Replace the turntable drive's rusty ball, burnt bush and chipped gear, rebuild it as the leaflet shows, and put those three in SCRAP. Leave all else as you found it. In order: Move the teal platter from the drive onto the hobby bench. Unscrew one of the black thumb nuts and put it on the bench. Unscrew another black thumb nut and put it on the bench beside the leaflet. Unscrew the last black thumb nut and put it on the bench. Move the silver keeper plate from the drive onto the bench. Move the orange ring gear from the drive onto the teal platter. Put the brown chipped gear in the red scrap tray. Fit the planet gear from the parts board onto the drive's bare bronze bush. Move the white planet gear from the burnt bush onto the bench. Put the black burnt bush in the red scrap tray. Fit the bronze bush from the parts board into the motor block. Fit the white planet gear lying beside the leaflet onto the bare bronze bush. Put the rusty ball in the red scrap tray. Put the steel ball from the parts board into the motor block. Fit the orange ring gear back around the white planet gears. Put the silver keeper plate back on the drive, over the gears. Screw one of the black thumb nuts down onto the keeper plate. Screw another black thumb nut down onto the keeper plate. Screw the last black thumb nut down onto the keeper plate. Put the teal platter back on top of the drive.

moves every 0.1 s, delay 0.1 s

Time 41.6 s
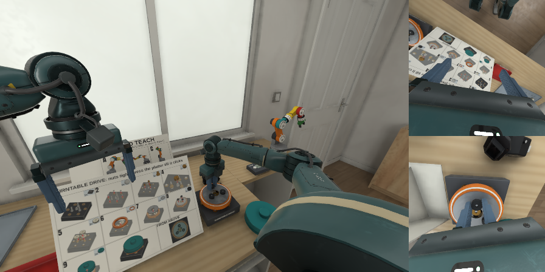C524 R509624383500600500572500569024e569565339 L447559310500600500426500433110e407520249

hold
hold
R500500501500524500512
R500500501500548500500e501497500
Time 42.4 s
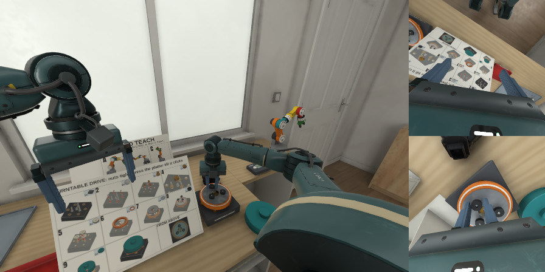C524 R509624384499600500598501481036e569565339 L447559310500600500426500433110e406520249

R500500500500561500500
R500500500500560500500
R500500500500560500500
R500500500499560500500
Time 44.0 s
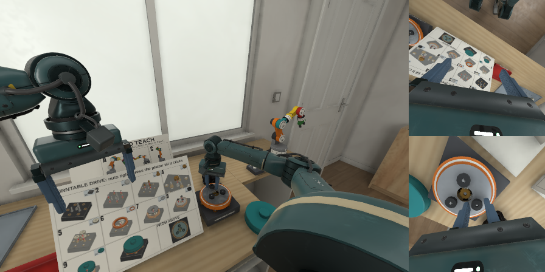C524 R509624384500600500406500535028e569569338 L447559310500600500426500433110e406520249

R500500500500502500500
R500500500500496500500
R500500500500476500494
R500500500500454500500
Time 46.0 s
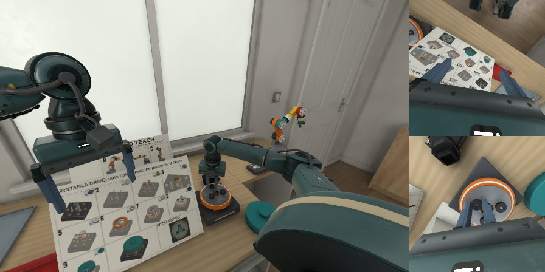C524 R508623383500600499600500501024e569566339 L447559310500600500426500433110e407520249

R500500502501440501500
R500500502501444501500
R500500501501463501500
hold
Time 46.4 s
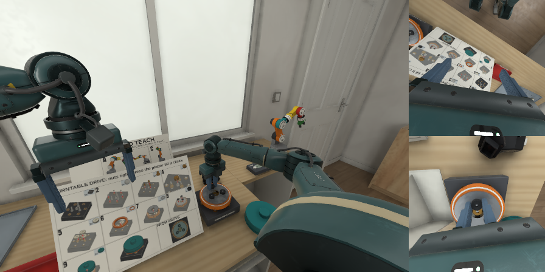C524 R509623383500600500573500568024e570565339 L447559310500600500426500433110e407520249

hold
R500500501500500500500
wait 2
R500500501500525500512
R500500501500550500500
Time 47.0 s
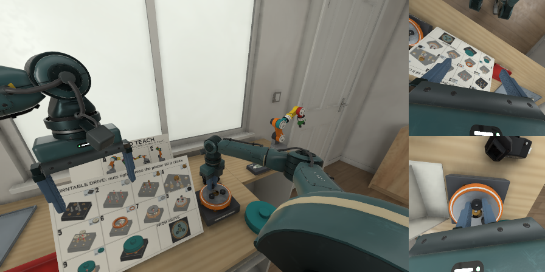C524 R509623383500600500571500570024e570565339 L447559310500600500426500433110e407520249

R499500501500563500500
R499500500500559500484
R499500500500538500500
hold
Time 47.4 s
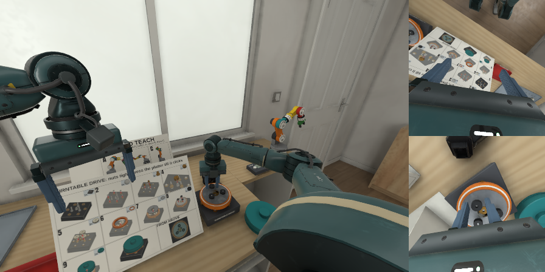C524 R509623384500600500600500493027e569566339 L447559310500600500426500433110e407520249

R500500500
R500500500500497500500
R500499500500482500495
R500498500500465500500e502495500
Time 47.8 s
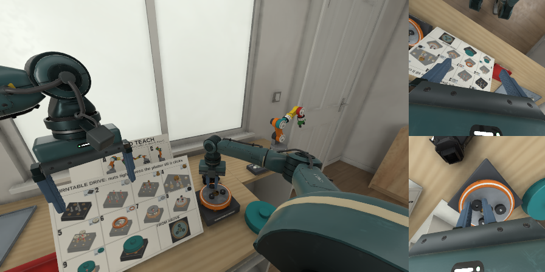C524 R508623384500600500600500491024e569566339 L447559310500600500426500433110e407520249

R500498500500455500500
R500497500500456500500
R500497500500472500500
hold
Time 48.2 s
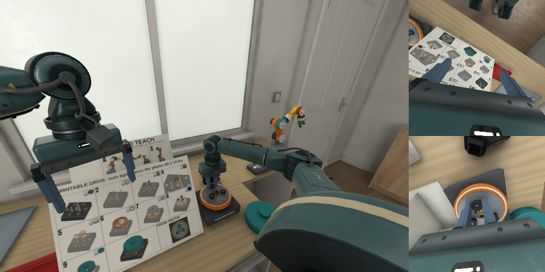C524 R508623384500600500588500548024e569565339 L447559310500600500426500433110e407520249

hold
hold
R500498500
R500495500
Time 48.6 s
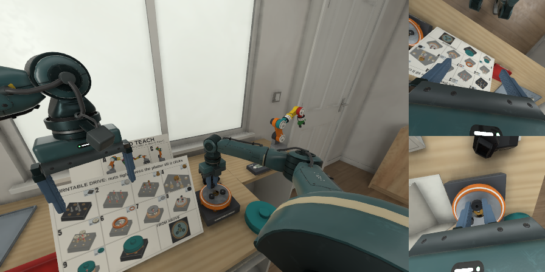C524 R508622384500600500586500551024e569565339 L447559310500600500426500433110e406520249

R500491500
R503487500500502500500
R515483505500512500500
R529482512500526500500
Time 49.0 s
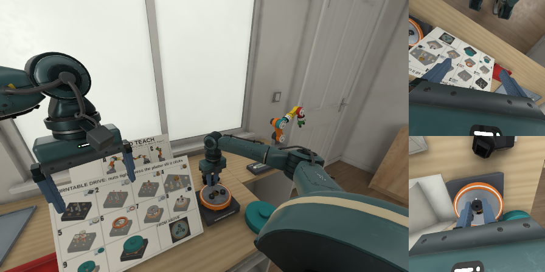C524 R511617384500600500589500546024e571563339 L447559310500600500426500433110e407520249

R545487519500540500500
R554497522499548500500
R557513523500549500500
R552529520500545500500
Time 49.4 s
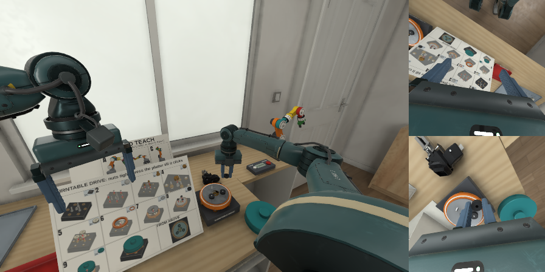C524 R531616393499600500599501484024e579559335 L447559310500600500426500433110e406520249

R538546515500534500500
R522556509500520500500
R509553504501508499500
R502540501501502499500e493510501
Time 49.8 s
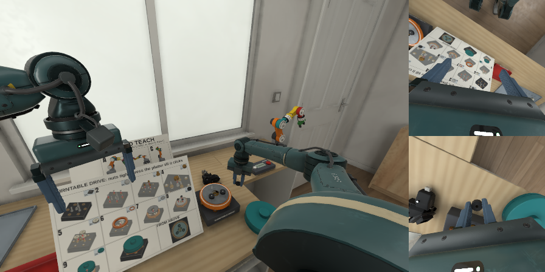C524 R542637397499600499587500452024e579564334 L447559310500600500426500433110e406520249

R500521500
hold
hold
hold
R499501500
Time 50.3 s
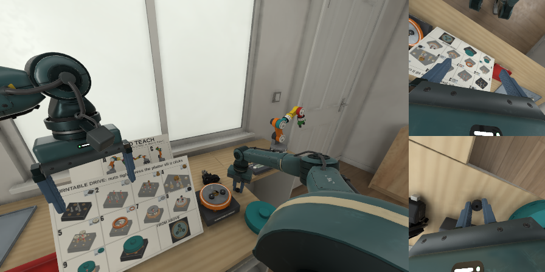C524 R542642397500600500588500452024e578565335 L447559310500600500426500433110e406520249

R499503500
R500505500
R500506500
R500506500
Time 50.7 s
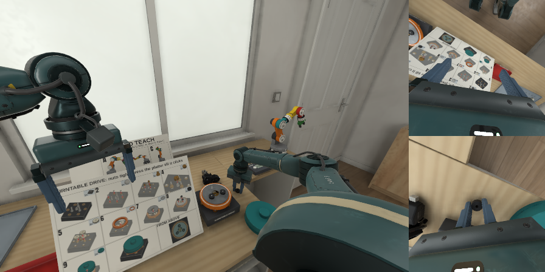C524 R542644397500600500588500452024e578566335 L447559310500600500426500433110e406520249

R500500500
hold
hold
hold
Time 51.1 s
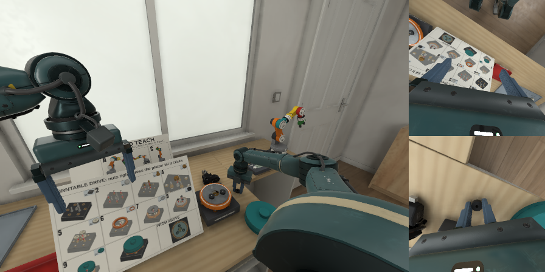C524 R542644397500600500588500452024e578566335 L447559310500600500426500433110e406520249

hold
hold
R500500500500500500511
hold
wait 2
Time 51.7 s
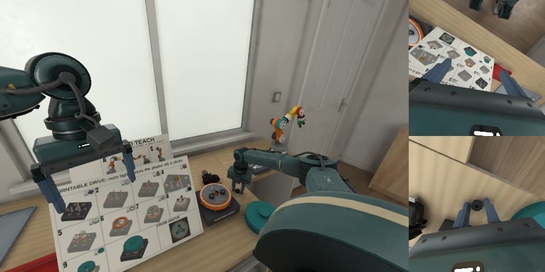C524 R542644397500600500588500452035e578566335 L447559310500600500426500433110e406520249

hold
R499499500
R499496500
R500492500
R501489500
R500479499500502500500
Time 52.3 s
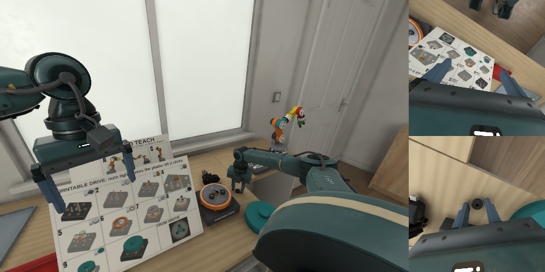C524 R542642397500600500588500452035e578564335 L447559310500600500426500433110e406520249

R498466499500504500500
R495456497500514500500
R489452492500530500500
R485459488499543501500
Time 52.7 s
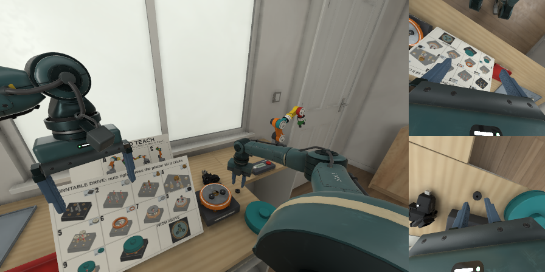C524 R541627396500600501580500440035e582559334 L447559310500600500426500433110e406520249

R483471486499548501500
R482483486499550500500
R482489486499551500500
R482493486499551500500
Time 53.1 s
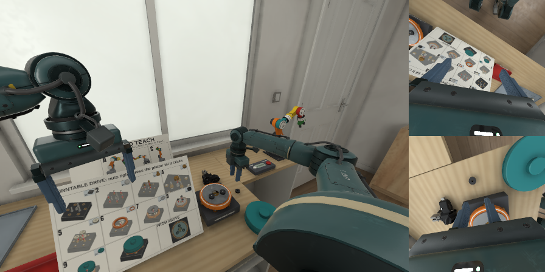C524 R534616390500600500523501403035e583557333 L447559310500600500426500433110e406520249

R482496486499551500500
R482498486500551500500
R482499486500551500500
R482500486500551500500e497500502
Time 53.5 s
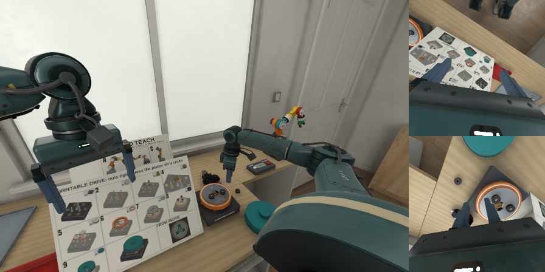C524 R526614385500600501453500412035e582558334 L447559310500600500426500433110e406520249

R482500486499551501500
R482500486499550501500
R482501486499550500500
R482502486500551500500
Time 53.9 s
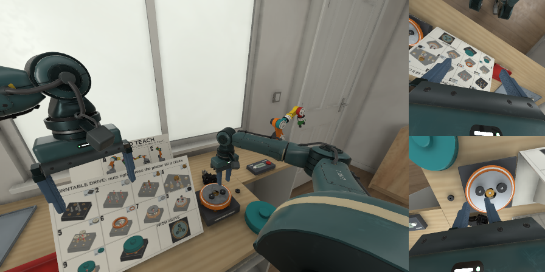C524 R519614379500600500406500465035e580559335 L447559310500600500426500433110e406520249

R482503486500551500500
R483504486500550500500
R483505487500550500500
R485508488500543501500
